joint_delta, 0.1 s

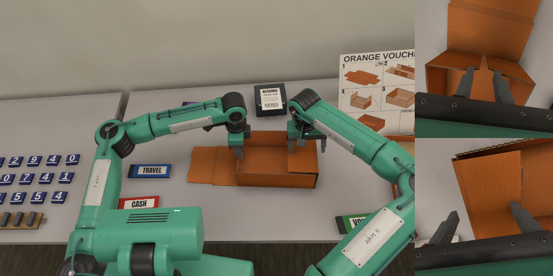R joints 113 43 -108 94 -78 92 -136, 619 -265 107, 1 -10 -99, -8 99 -10, 89. L joints 99 11 -89 81 98 -94 -12, 601 -41 93, 0 0 -100, 99 11 0, 32. Torso joints 451. Base. Camera -134 -228 1070, 60 24 -76, 21 -97 -14

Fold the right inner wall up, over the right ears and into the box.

R474540522492527465461500 L491499495499496507498502 T499 B500500500
